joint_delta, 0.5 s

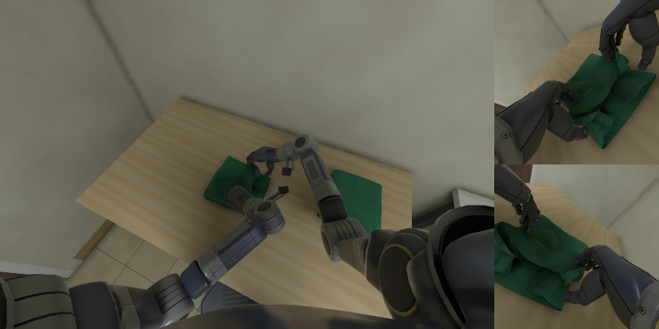R joints 20 26 -24 61 56 -70 -69, 529 -106 853, -1 19 -98, 48 86 16, 60, tips 15 9 125, 21 85 125, 4 84 125, -12 85 122, -28 87 109. L joints -60 13 2 77 -46 -91 95, 395 -20 854, 14 6 -99, -79 -59 -15, 61, tips 15 -9 124, 21 -85 125, 4 -85 125, -12 -85 122, -27 -87 110. Torso joints 699. Base. Camera 103 -9 1548, 55 -6 -83, -11 -99 0

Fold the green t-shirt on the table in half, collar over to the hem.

R472548433494404475639500t500500500i500500500m500501500r500500500l500500500 L538472539568615556452499t500500500i500500500r500500500l499500500 B500500500
